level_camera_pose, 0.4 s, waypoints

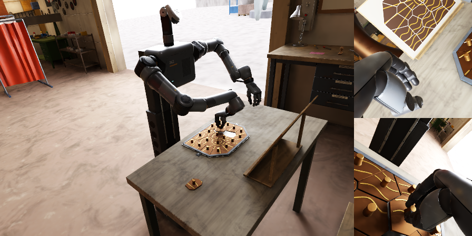R 205 758 1256, -5 100 7, -59 -9 81, 4, tips 16 34 123, 24 56 125, 6 53 124, -14 43 57. L 435 659 1340, 2 100 -7, -41 8 91, 21, tips 16 -28 123, 25 -65 124, 6 -65 125, -13 -40 66. Base. Camera 802, -5 47 88, 99 10 0
R551690564495600507441491581004t500500500i500500500m500500500r500500500 L609665585502600493459508591021t500500500i500500500m500500500r500500500 B500500500

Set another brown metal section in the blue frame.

R551691564495600507441491580000t504515495i499489496m500497499 Li500501500
